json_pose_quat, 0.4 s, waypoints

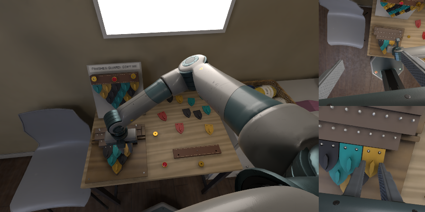R 479 7 45, 1 -1 -100, -26 -97 0, 28. L 611 171 690, 0 0 -100, 0 -100 0, 128. Base. Head -21 50. Camera 128 -27 769, 59 -24 -77, -37 -93 0
{"right": {"position": [0.479, 0.007, 0.045], "rotation": [0.002, 0.991, -0.131, 0.003], "gripper": 0.028}, "left": {"position": [0.611, 0.171, 0.690], "rotation": [0.000, -1.000, -0.001, 0.001], "gripper": 0.128}, "base": [0.000, 0.000, 0.000], "head": [-0.375, 0.873]}

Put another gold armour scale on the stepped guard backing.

{"right": {"position": [0.487, -0.002, 0.063], "rotation": [0.003, 0.991, -0.135, 0.002]}, "left": {"position": [0.611, 0.170, 0.690]}}
